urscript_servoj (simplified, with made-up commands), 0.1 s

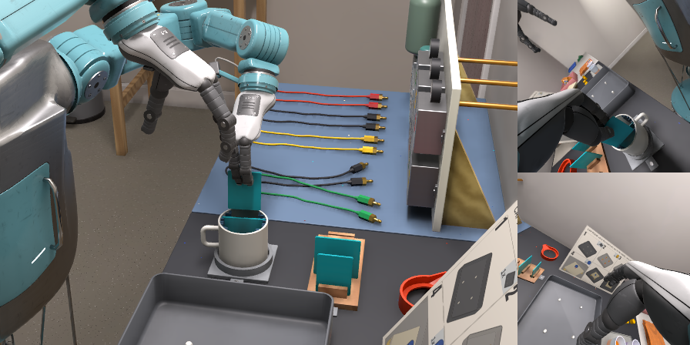R joints 141 6 -83 91 91 -97 85, 459 44 363, 0 0 -100, 100 0 0, 96, tips 15 -12 123, 21 106 124, 4 106 125. L joints -11 86 33 126 117 -67 -40, 388 298 157, 5 -5 -100, -32 95 -6, 0, tips 15 -40 124, 21 -53 125, 4 -52 125. Torso joints 211. Base. Camera 935 -632 788, -42 76 -50, 87 49 0
right: servoj([2.4533, 0.1041, -1.4485, 1.5813, 1.5925, -1.6952, 1.4801])
right: rq_move(0)
right: set_thumb([0.015, -0.012, 0.123])
right: set_index([0.021, 0.106, 0.124])
right: set_middle([0.004, 0.106, 0.125])
left: servoj([-0.1871, 1.5063, 0.5796, 2.1985, 2.0390, -1.1697, -0.7053])
left: rq_move(255)
left: set_thumb([0.015, -0.040, 0.124])
left: set_index([0.021, -0.053, 0.125])
left: set_middle([0.004, -0.052, 0.125])
set_torso([0.211])
set_base([0.000, 0.000, 0.0000])

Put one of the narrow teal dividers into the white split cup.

left: servoj([-0.1965, 1.4979, 0.5661, 2.2001, 2.0287, -1.1564, -0.7233])
left: set_thumb([0.017, -0.054, 0.119])
left: set_index([0.020, -0.044, 0.121])
left: set_middle([0.005, -0.045, 0.122])
set_base([0.000, 0.000, -0.0001])
